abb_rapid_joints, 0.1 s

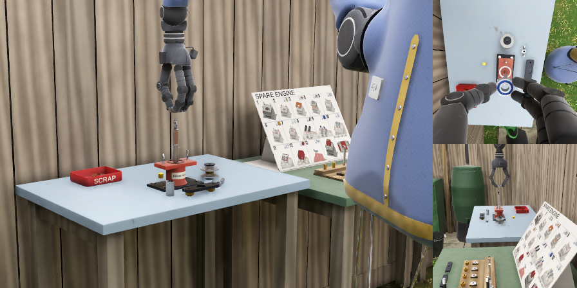R joints 10 132 -42 107 -51 31 -17, 394 -840 1045, -1 1 -100, -44 90 1, 29, tips 0 -27 176, 15 24 178, -15 24 178. Torso joints 648. Base. Camera 773 1176 1322, -24 -95 -19, -97 24 1
MoveAbsJ [9.5,131.6,-41.9,107.2,-50.9,31.3,-17.3], vmax, fine, tool0;
g_MoveTo 28.7;
Set_thumb [0.0,-27.5,176.1];
Set_index [15.2,23.7,177.7];
Set_middle [-15.2,23.7,178.2];
Set_torso [647.5];
Set_base [0.0,0.0,0.0];

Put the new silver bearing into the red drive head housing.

MoveAbsJ [9.5,130.6,-42.2,107.7,-50.6,30.5,-16.9], vmax, fine, tool0;
g_MoveTo 13.7;
Set_thumb [0.0,-14.7,172.3];
Set_index [15.2,14.9,175.6];
Set_middle [-15.2,13.0,175.1];
